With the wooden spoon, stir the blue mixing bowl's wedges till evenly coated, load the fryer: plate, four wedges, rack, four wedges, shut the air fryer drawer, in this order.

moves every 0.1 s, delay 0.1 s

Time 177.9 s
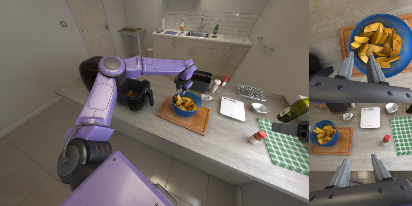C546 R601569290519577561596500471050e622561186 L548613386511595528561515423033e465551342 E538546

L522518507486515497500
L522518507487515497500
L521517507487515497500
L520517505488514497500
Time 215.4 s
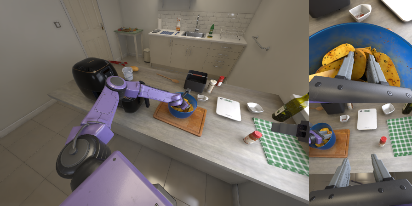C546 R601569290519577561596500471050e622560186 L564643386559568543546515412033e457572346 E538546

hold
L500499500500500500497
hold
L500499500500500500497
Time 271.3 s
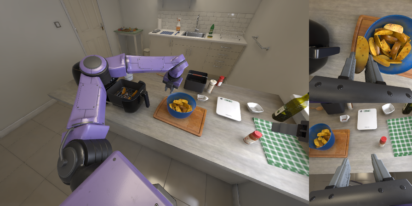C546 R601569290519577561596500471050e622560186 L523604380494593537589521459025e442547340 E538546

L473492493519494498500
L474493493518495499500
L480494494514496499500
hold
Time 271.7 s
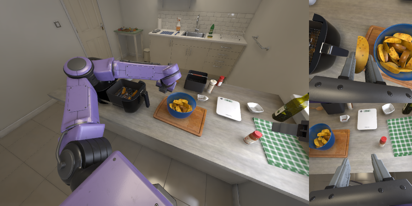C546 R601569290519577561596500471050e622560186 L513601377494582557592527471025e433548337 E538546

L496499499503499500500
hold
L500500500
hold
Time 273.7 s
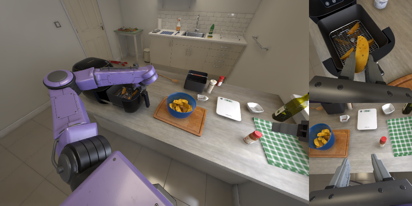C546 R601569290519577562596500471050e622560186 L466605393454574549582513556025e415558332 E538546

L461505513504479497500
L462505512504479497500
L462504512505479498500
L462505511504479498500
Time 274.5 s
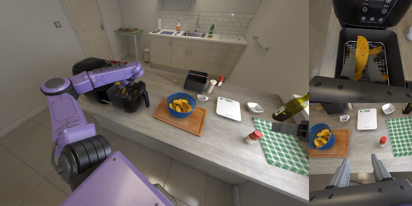C546 R601569290519577562596500471050e622560186 L440611402440574530547502588025e410564330 E538546

L484549506501494499500
L492547503
L496539502
L498530501
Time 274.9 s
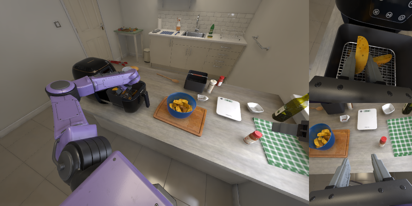C546 R601569290519577561596500471050e622560186 L434627404438574526539500592025e412567331 E538546

L499523500
L500514500
hold
hold
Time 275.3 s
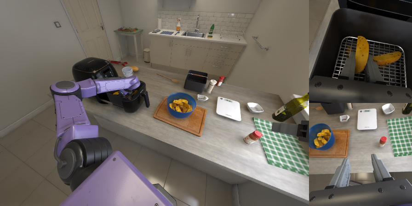C546 R601569290519577561596500471050e622560186 L434635404438574526539500592025e413568332 E538546

hold
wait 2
L500500499500500500514
hold
hold
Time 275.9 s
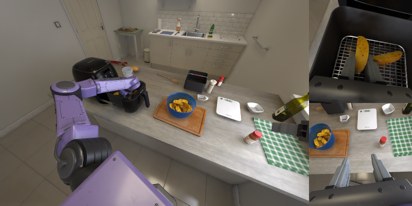C546 R601569290519577561596500471050e622560186 L434635404439574526540500592039e413568332 E538546

hold
hold
hold
L501493500
L502481500
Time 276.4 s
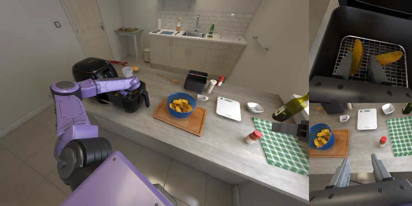C546 R601569290519577561596500471050e622560186 L434635404439574526540500592039e413568332 E538546

L504466499
L505452497
L510445495
L518445493
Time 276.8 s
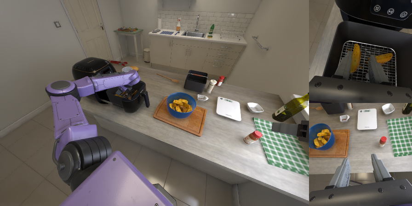C546 R601569290519577561596500471050e622560186 L436620403439575527540500592039e411566330 E538546

L531453491499500499500
L545466488499500498500
L555478485498500497500
L559487483498500496500
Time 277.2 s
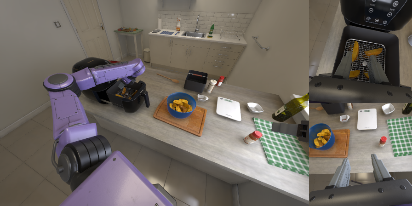C546 R601569290519577561596500470050e622560186 L450606399441576526540500592039e417557333 E538546

L561493483498500496461
L561499483498500495500
L561505483498500495500
L560512484498500495500
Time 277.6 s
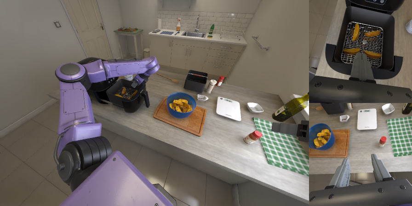C546 R601569290519577561596500470050e622560186 L471605393444579524540500592000e430551338 E538546

L559518484498500496500
L558523484498500496500
L552530486498500496500e536517513
L542538489499500496500e529522511
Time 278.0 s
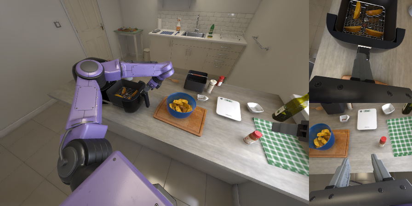C546 R601569290519577561596500470050e622560186 L492612387448582522540501592000e444553342 E538546

L527545493e520525509
L514549496500500498500e512526507
L506547498
L501541499
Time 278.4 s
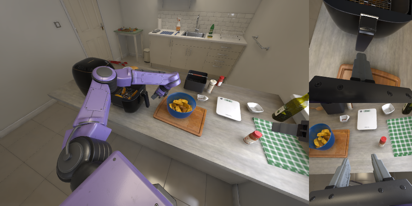C546 R601569290519577561596500471050e622560186 L499628385449583522540500592000e450562345 E538546

L500528500
L500515500
hold
hold
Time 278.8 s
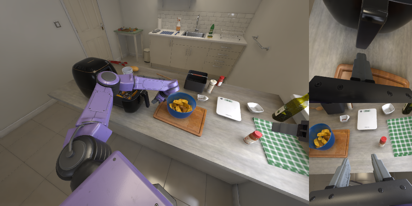C546 R601569290519577561596500471050e622560186 L499636385450584522540500592000e451566346 E538546

hold
L492500503
L484500507
L479500509
L477500510
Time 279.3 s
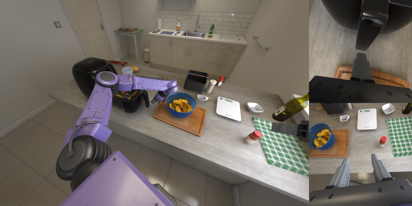C546 R601569290519577561596500471050e622560186 L496636386450584522540500592000e447566345 E538546

L474500510
L471500512
L463500516
L455500519
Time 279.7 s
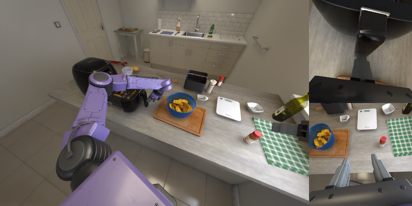C546 R601569290519577562596500471050e622560186 L487635390450584522540500592000e440566344 E538546

L450500520
L449501521
L450500521
L450500521
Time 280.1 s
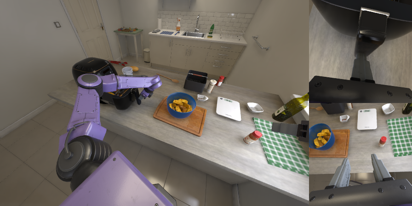C546 R601569290519577562596500471050e622560186 L468635398450584522540500592000e429567341 E538546

L451500521
L450500521
L451501520
L454501518
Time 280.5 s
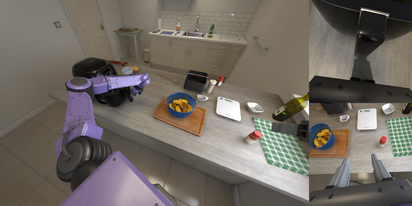C546 R601569290519577562596500471050e622560186 L451635406450584522540500592000e420569337 E538546

L464500515
L475500511
L483500508
L486500506
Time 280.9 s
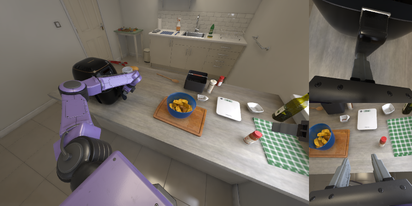C546 R601569290519577561596500471050e622560186 L441636410450584522540500592000e417570335 E538546

L487500505
L487500505
L487500506
L487500505
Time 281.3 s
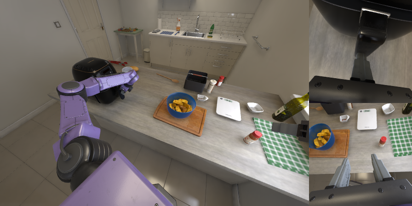C546 R601569290519577562596500471050e622560186 L436635412450584522540500592000e415570334 E538546

L491500504
hold
L499500501
hold
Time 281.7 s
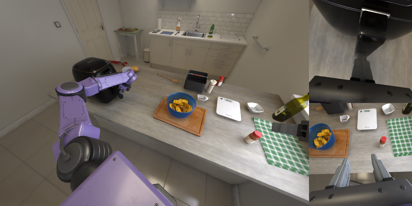C546 R601569290519577562596500471050e622560186 L434635413450584522540500592000e415570334 E538546

L499501500
L501500499
L509500496
L520497492500500500540
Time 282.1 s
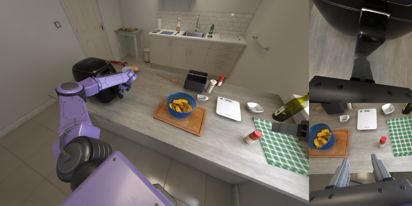C546 R601569290519577561596500471050e622560186 L434635413450584522540500592000e415570334 E538546

L530489488500500500540
L534478486500500500540
L534465485500500500539
L533456486
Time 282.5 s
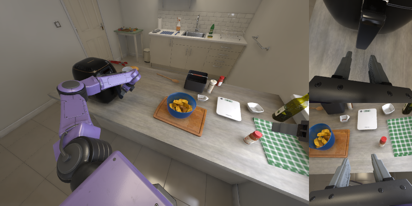C546 R601569290519577561596500471050e622560186 L445629408450584522540500592069e417568335 E538546

L532452486
L530453487
L525460489e510487504
L519470492
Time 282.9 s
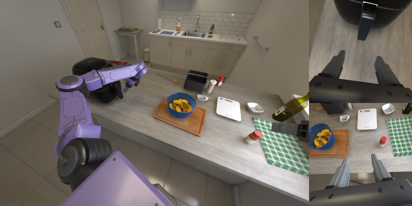C546 R601569290519577561596500471050e622560186 L455614404450584523540500591070e421562336 E538546

L511483495
hold
hold
hold
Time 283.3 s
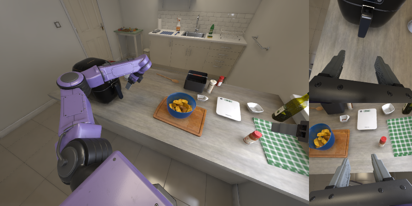C546 R601569290519577561596500471050e622561186 L459608402450584522540500592070e422561337 E538546

hold
hold
hold
hold
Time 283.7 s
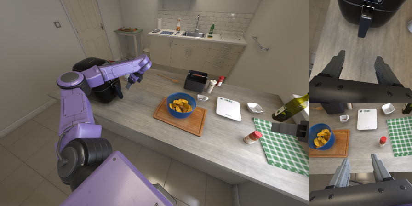C546 R601569290519577561596500471050e622561186 L459608402450584522540500592070e422561337 E538546

hold
hold
hold
hold
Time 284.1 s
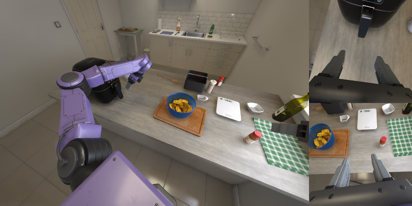C546 R601569290519577561596500471050e622561186 L459608402450584522540500592070e422561337 E538546

done
